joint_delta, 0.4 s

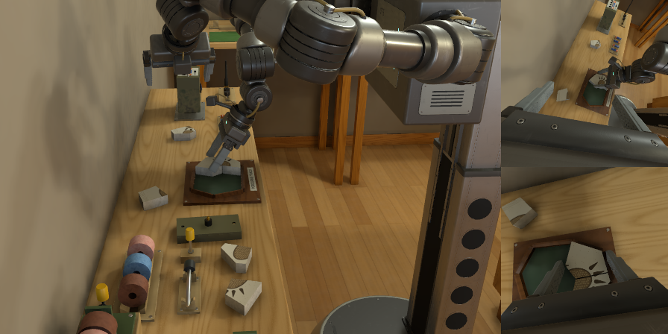R joints 93 2 -115 102 -68 -35 5, 553 -26 40, 54 4 -84, 8 -100 0, 78. L joints 102 37 -80 83 -70 27 -111, 616 151 316, 12 -65 -75, -98 -18 0, 109. Torso joints 752. Camera 527 1277 646, -5 -90 -43, -100 6 0

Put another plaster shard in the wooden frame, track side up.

R572524502507479613567511 L456444449448516427508467 T502
